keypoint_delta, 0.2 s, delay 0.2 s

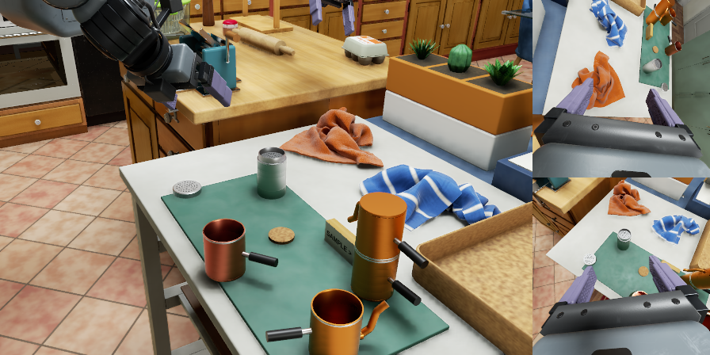R -112 277 787, 38 68 63, 92 -18 -36, 94. L 172 262 1305, 5 73 -69, -85 -33 -41, 94. Base. Camera 1368, 0 47 88, 100 0 0

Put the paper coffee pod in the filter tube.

R500501500522456535479542467 L495522492486489500495488479 B500500500
